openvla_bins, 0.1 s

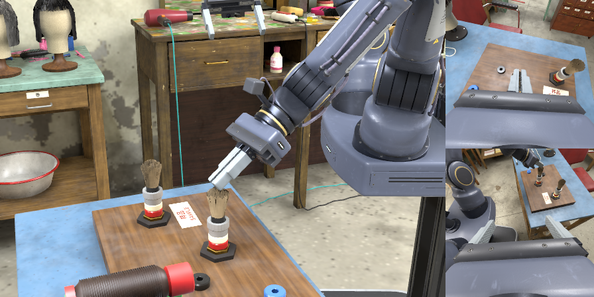R 33 -273 1310, 19 87 -45, -98 12 -18, 110. L -7 53 947, -69 72 -12, -49 -33 81, 4. Base. Camera 587, 0 -92 -39

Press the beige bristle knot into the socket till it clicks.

128 128 128 128 128 128 255 128 130 129 128 128 128 16 128 128 128
